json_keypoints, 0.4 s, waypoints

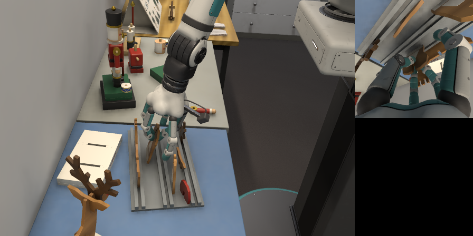R 529 230 79, 24 4 -97, 96 15 24, 4, tips 0 -6 145, 70 -23 147, 7 10 144, -7 10 144, -70 -23 147. Base. Camera 454 952 637, 3 -82 -57, -100 -8 6
{"arm": {"points": [500.0, 225.7, 195.3, 517.2, 228.2, 75.9, 540.5, 231.9, 81.8], "thumb": [0.0, -6.3, 145.2], "index": [70.0, -22.5, 147.0], "middle": [6.6, 10.1, 143.6], "ring": [-6.6, 10.1, 143.6], "little": [-69.9, -22.6, 147.0]}, "base": [0.0, 0.0, 0.000]}

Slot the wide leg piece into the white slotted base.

{"arm": {"points": [499.9, 225.7, 198.2, 519.2, 228.6, 79.3, 538.4, 231.5, 84.2], "thumb": [0.0, 9.8, 134.4], "index": [70.1, -23.0, 147.2], "middle": [-0.5, 0.1, 136.0], "ring": [0.6, 0.1, 135.9], "little": [-70.1, -22.9, 147.2]}}
